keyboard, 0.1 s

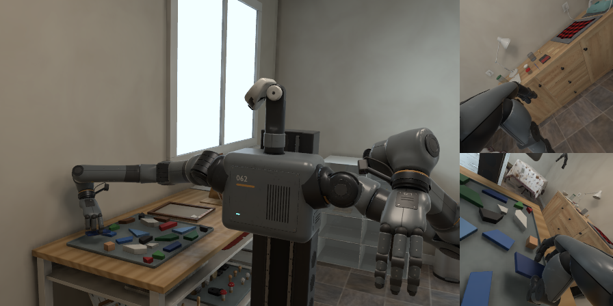R -512 555 1459, 0 100 1, 51 1 -86, 14, tips 17 25 108, 26 67 109, 6 44 66, -13 41 59. L 283 287 626, 0 100 0, 44 0 90, 96, tips 17 13 122, 29 -106 123, 6 -107 125, -18 -107 121. Base. Camera 603, 0 15 99, 100 -3 0

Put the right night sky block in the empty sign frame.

R> a1 r5 w3 e8 x14
